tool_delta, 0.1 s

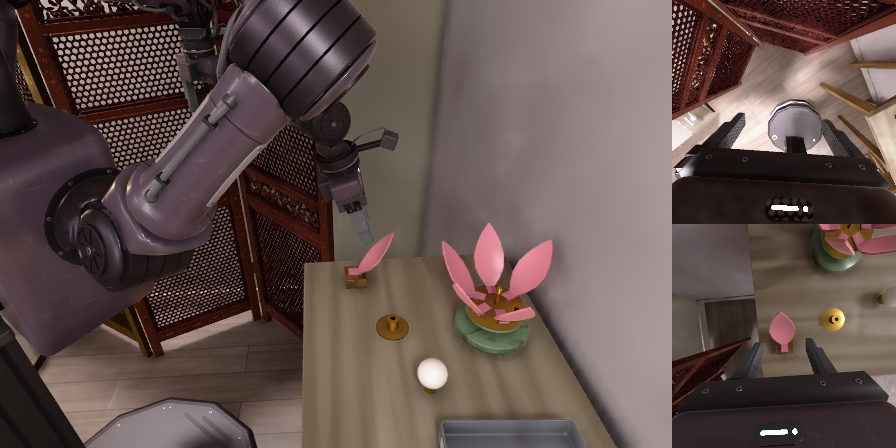R 37 444 639, 30 95 1, 5 0 -100, 61. L -289 341 952, 0 100 0, 80 0 -60, 110. Base. Camera 577, -2 57 82, 100 3 0

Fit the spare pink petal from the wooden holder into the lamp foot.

R500498530500500500500 L500500500 B500500500
